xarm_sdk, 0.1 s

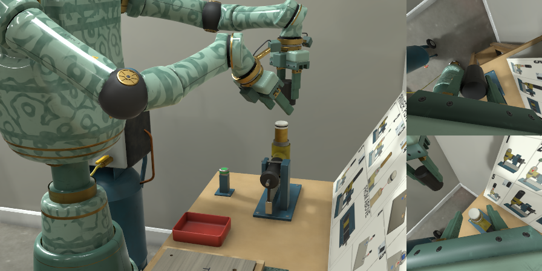R 535 107 1036, 44 54 -71, 78 -63 0, 56. L 533 292 1028, -1 0 -100, 75 -66 -1, 46. Base. Camera 701 -1023 1337, -29 91 -31, 96 29 -3
right.set_servo_cartesian([535.2, 107.1, 1036.3, -180.0, -44.4, 50.9])
right.set_gripper_position(430)
left.set_servo_cartesian([532.6, 291.6, 1027.6, -179.6, 0.4, 49.0])
left.set_gripper_position(356)
base.move(0.0, 0.0, 0.0)

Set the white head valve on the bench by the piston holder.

right.set_servo_cartesian([540.1, 118.2, 1032.7, -180.0, -44.8, 50.9])
left.set_servo_cartesian([531.7, 306.6, 1027.0, -179.5, 0.4, 45.5])
left.set_gripper_position(280)
base.move(-0.1, -0.1, 0.0)
